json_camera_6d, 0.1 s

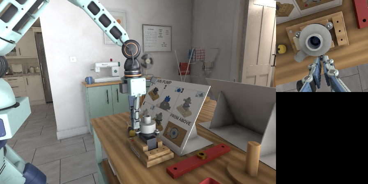R -12 123 607, 4 98 20, 43 17 -89, 7. Base. Camera 374, -4 -98 -20
{"arm": {"position": [-0.012, 0.123, 0.607], "rotation": [0.900, -0.124, 0.417, 0.433, 0.165, -0.886], "gripper": 0.007}, "base": [0.000, 0.000, 0.000]}

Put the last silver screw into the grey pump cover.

{"arm": {"position": [-0.010, 0.129, 0.608], "rotation": [0.900, -0.124, 0.417, 0.433, 0.165, -0.886], "gripper": 0.000}, "base": [0.000, 0.000, 0.000]}
